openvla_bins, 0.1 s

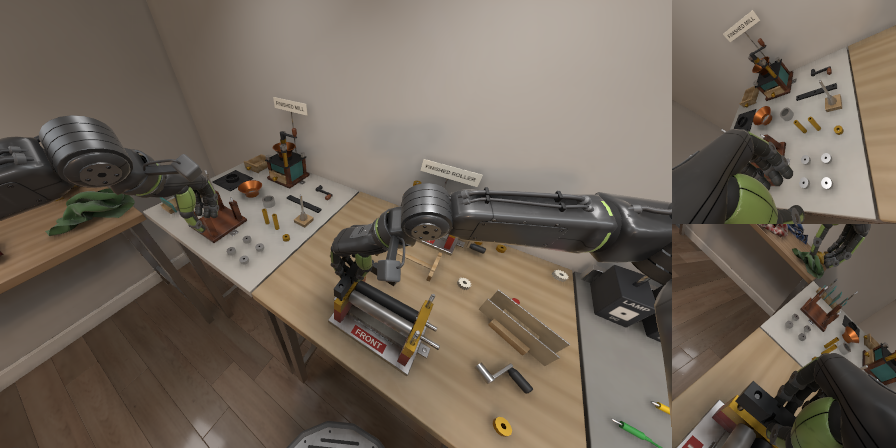R 30 105 488, 1 73 68, -89 -30 34, 13, tips 15 32 125, 21 60 126, 4 59 125, -13 56 121, -28 56 109. L -274 -10 487, 0 74 67, -7 67 -74, 29, tips 15 -25 125, 21 -69 126, 5 -69 126, -13 -70 122, -27 -71 109. Base. Camera 551, 0 -74 -67

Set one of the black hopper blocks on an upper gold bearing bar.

127 125 125 128 128 128 0 128 128 128 128 128 128 128 128 128 128 128 128 128 128 128 128 128 128 128 128 128 78 128 128 128 128 128 128 128 128 128 128 128 128 128 128 128 128 128 128
